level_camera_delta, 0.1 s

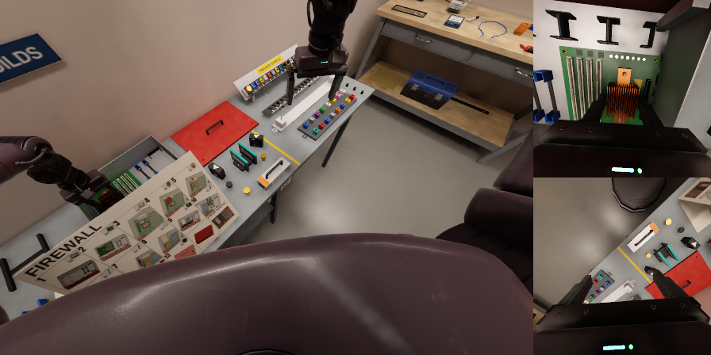R 123 334 441, 0 100 0, -99 0 -17, 110. L -583 630 262, 0 100 -1, -63 0 -77, 58. Base. Camera 673, 0 87 49, 100 0 0

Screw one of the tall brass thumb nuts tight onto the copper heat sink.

R500500500 L500481500500500500507 B500500500
